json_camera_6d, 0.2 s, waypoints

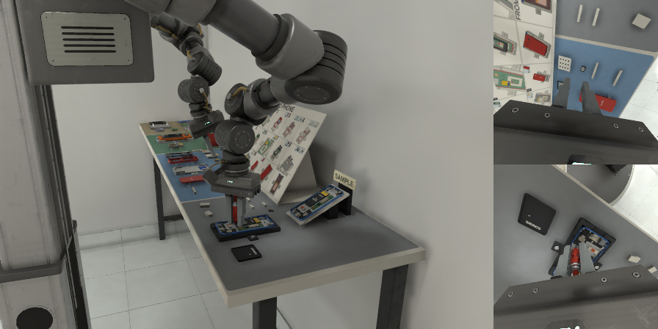R -26 135 894, 1 96 29, -90 -12 42, 15. L -94 -44 1179, 32 85 41, -90 41 -14, 22. Base. Camera 430, 0 -96 -29
{"right": {"position": [-0.026, 0.135, 0.894], "rotation": [-0.436, 0.265, -0.860, -0.900, -0.119, 0.419], "gripper": 0.015}, "left": {"position": [-0.094, -0.044, 1.179], "rotation": [0.291, 0.325, -0.900, -0.902, 0.407, -0.145], "gripper": 0.022}, "base": [0.000, 0.000, 0.000]}

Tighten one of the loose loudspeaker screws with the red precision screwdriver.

{"right": {"position": [-0.035, 0.134, 0.893], "rotation": [0.460, 0.251, -0.852, -0.888, 0.142, -0.438], "gripper": 0.000}, "left": {"position": [-0.094, -0.044, 1.178], "rotation": [0.291, 0.325, -0.900, -0.902, 0.407, -0.144], "gripper": 0.022}, "base": [0.000, 0.000, 0.001]}
